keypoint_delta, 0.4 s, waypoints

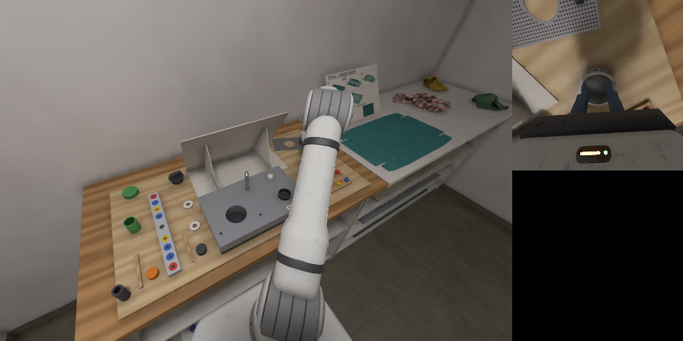R 249 604 738, 0 100 1, 100 0 -2, 32. Base. Camera 660, 0 69 73, 100 0 0

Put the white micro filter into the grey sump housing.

R500512500486500502516500500 B500500500
